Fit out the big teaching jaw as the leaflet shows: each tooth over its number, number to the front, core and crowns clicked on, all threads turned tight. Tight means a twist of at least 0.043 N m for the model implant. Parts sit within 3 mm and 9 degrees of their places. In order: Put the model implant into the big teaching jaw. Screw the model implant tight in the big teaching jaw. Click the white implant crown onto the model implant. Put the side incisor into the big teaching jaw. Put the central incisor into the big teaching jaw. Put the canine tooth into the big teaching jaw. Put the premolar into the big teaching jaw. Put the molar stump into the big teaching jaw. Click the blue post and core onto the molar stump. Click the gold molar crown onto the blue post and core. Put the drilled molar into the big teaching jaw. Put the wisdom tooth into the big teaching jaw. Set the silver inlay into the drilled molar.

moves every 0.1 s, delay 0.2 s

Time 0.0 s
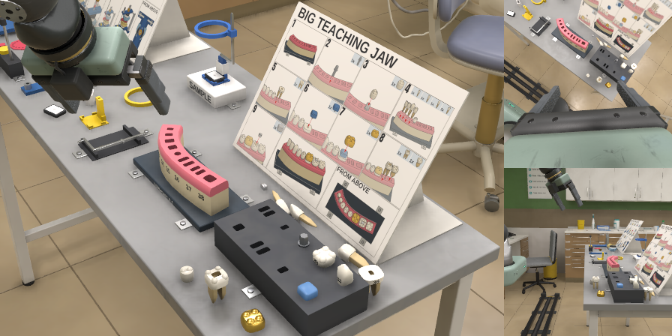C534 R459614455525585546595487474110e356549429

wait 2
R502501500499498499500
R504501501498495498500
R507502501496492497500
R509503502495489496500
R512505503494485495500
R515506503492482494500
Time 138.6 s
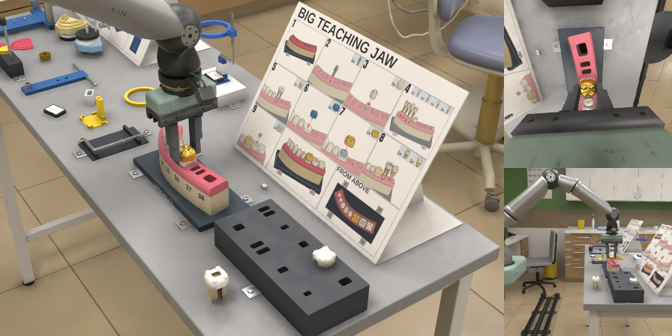C534 R470680529500600500420500441030e408579479

hold
hold
R500507500
R500503500
R500499500
R500496500
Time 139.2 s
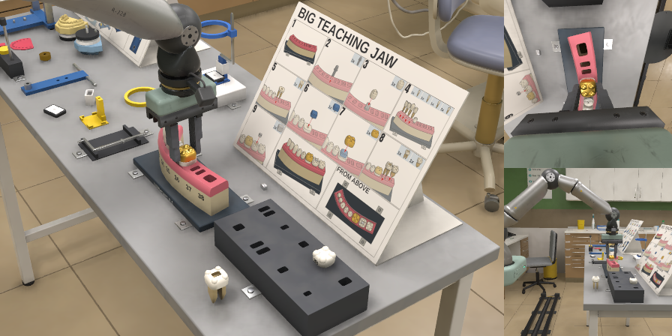C534 R470680529500600500420500441030e408579479

hold
hold
hold
hold
hold
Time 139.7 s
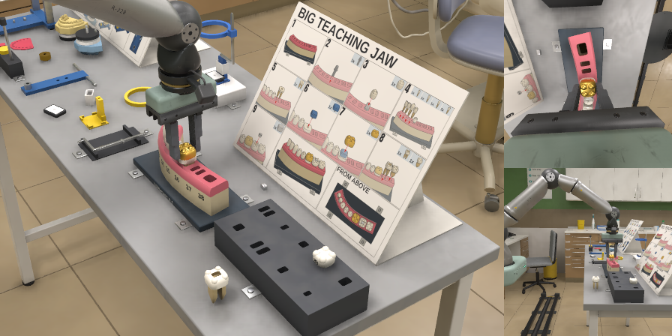C534 R470679529500600500420500441030e408578479

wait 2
R500502500
R500504500
hold
R500501499500499500510
hold
R500500500
hold
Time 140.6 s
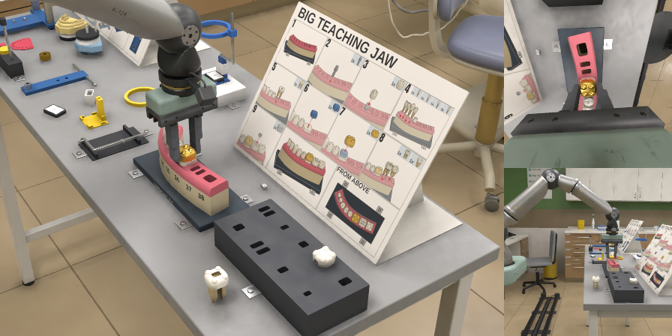C534 R470680529500600500420500440030e408579479

R500499500
R500494500
R500488499
R501480497500499498500
R502477492499497496500
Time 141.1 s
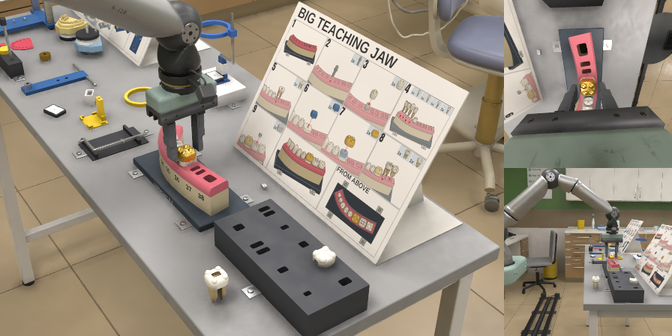C534 R470678529500600500420500440040e408578479

R502486483497494493500
R504498476496491489503
R505504473495489487500
R505504472494488487500
R506504472494487488500
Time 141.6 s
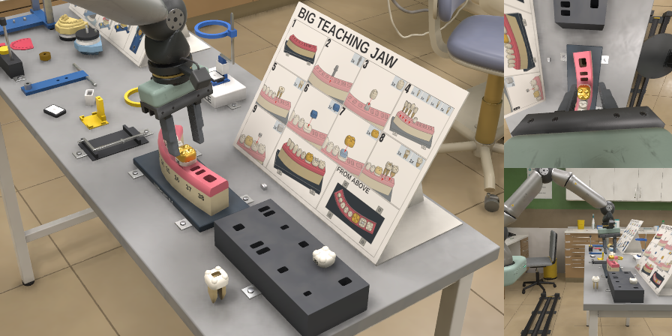C534 R472672522511599497426506433040e402571474

R505503472495486489500
R505503473495486490500
R505504473494486491500
R505504474494485492500e489494496
R505504473495484492500
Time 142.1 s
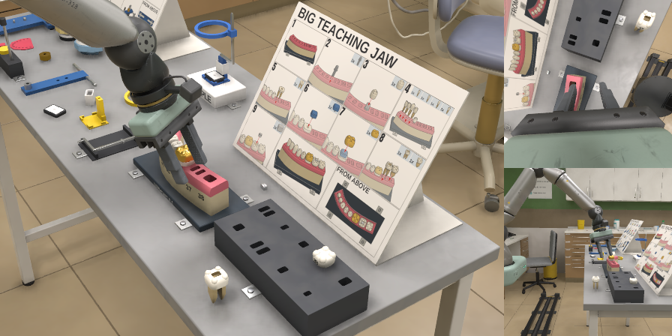C534 R475674505536593494450514414043e395565470

R505503474495484492500
R504503474495484493500
R504503475495484494500
R505504474495484495500
R505504474496483496500
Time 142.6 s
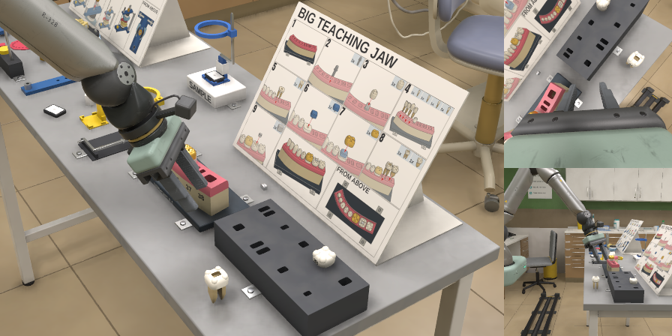C534 R478676491551586499480510402043e390562466

R505504474497483496500
R505503475497483496500
R504504476497482496500
R505503474498482497500
R505503474499482498500
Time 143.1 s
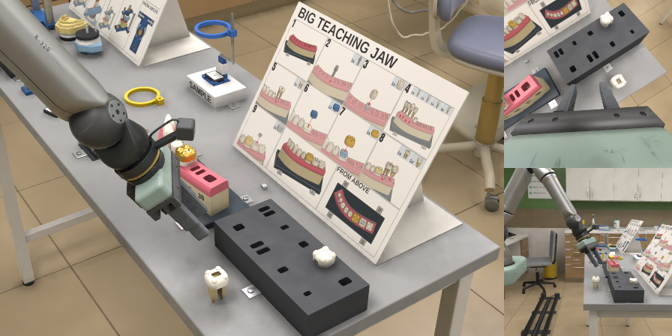C534 R481678477556582510513503401043e391560462

R505503475499483498500
R503504477499484498500
R502504481500486498500
R502503485500489499500
R502501491500493500500
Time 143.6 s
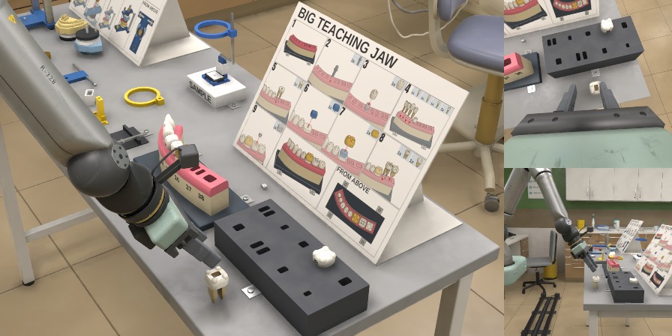C534 R484680464554580527545500410043e398560453

R502500495500497500500
hold
hold
R500500500500500500500
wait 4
R502506501
R504512502
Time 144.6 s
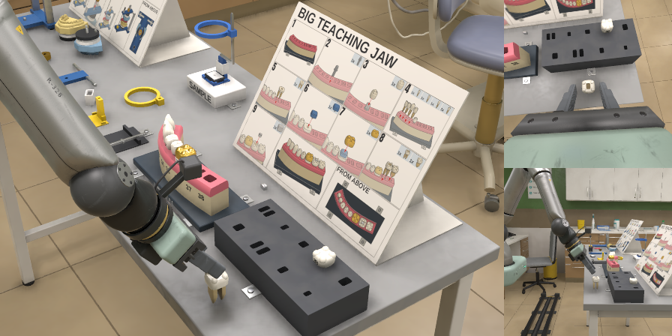C534 R484681460552580531553499415043e401561451

R506517504
R506518504
R505515503
R504509502
R502504501
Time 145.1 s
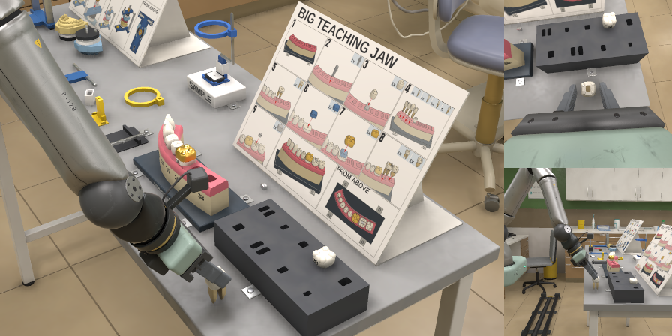C534 R487687462552580531553500415043e407566455

hold
hold
R500500500500500500474
hold
hold
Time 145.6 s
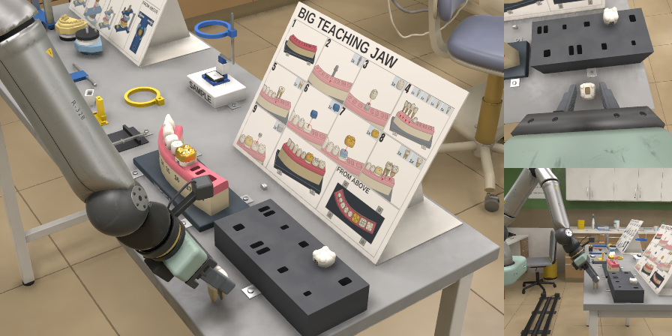C534 R488690462552580531553499415043e409568456

hold
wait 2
R500493500
R500486501
R499479502500498500500
R499477506500495500500
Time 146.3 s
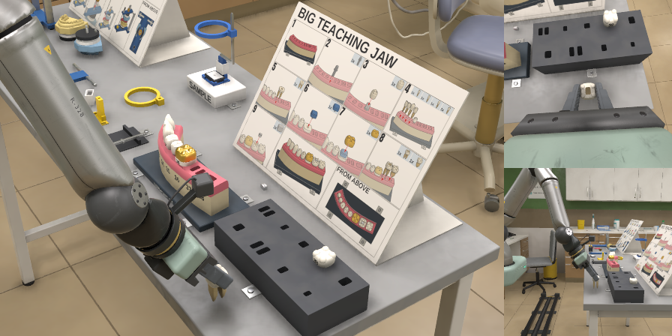C534 R488688462552580531553499415029e408567456

R498482513501490500500
R496490519500485500500
R496494522500482500500
R496494524500481500500
R495494524500481500500
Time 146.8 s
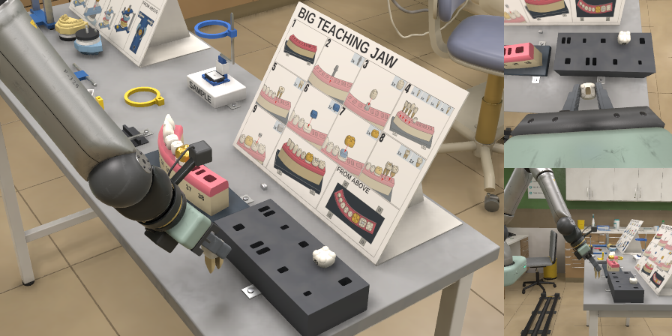C534 R486679469545580540567499426029e403562451

R495494524501481500500
R495494523501481501500
R496495523500481501500
R496494524500481500500
R496494524500481500500
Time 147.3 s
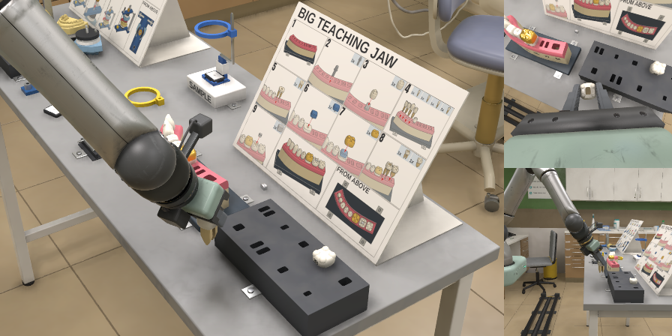C534 R484676482528580554589500455029e404564452

R496494523500481500500
R496494523501481500500
R496493523501481500500
R496494523500481500500
R495494524500481500500
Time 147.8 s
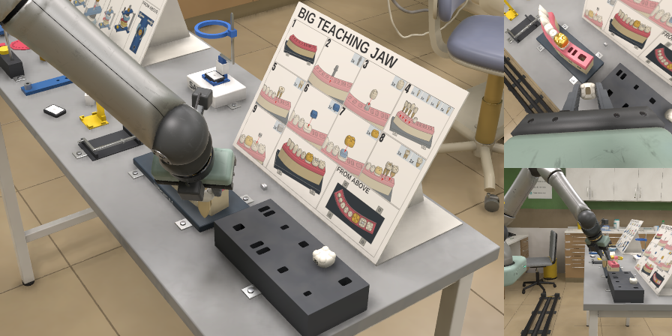C534 R481672495506579560599500490029e408567456

R495494523500482500500
R496494523500481500500
R496494524500481500500
R496494524501481500500
R496494523501481500500
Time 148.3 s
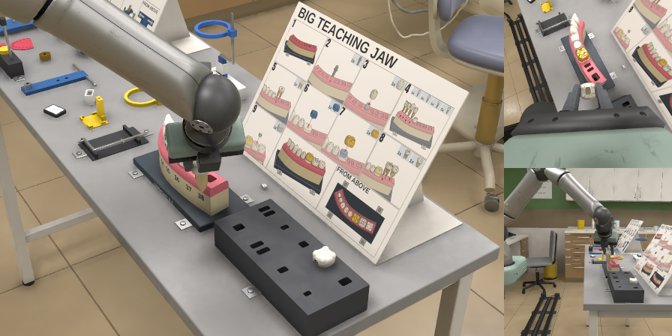C534 R478669507485580558597500526029e413571460

R496494523500482500500
R496495523500483501500
R496495519500485501500
R498497514500489500500
R498497509501493499500
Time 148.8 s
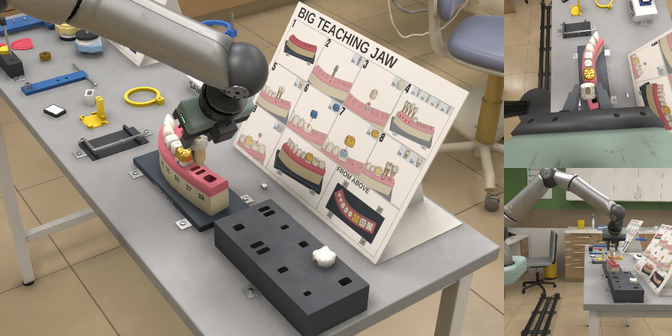C534 R476666520465579550582500557029e418579466

R499499505501496500500
R500499502500498500500
hold
hold
hold
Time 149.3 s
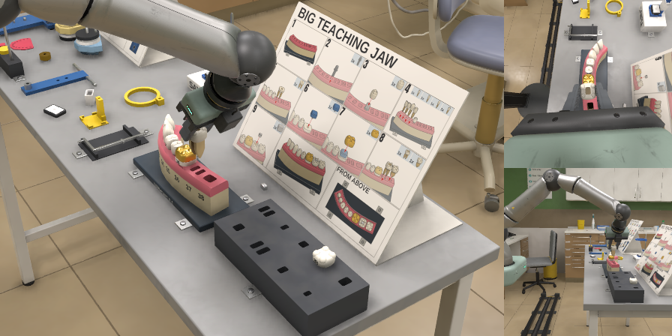C534 R475665524461579546576500565029e420582469

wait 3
R499506500
R499512500
R499517500
R500519499
R500519500
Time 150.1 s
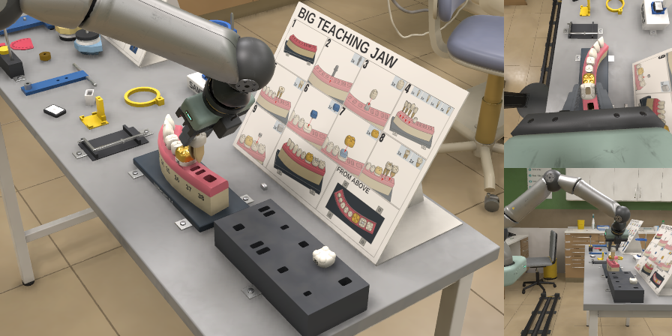C534 R475668524461579546576500565029e420583469

R500517500
R500516500
R500515500
R500512500
R500509500
